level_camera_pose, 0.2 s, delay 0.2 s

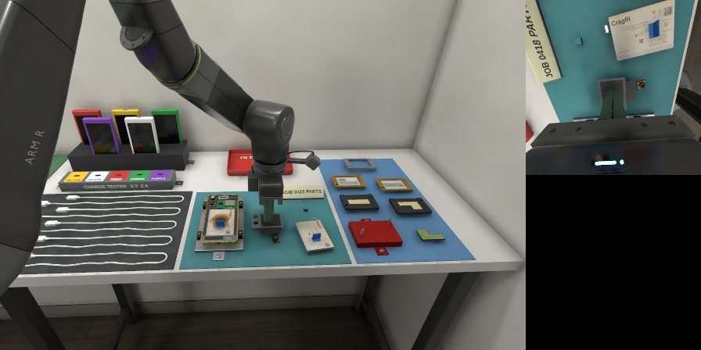R 16 447 536, -1 100 0, 5 0 -100, 0. Base. Camera 472, 0 53 85, 100 -1 0
R504612384499600500505500400000 B500500500

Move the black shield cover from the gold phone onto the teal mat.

R504612384500600500505500400017
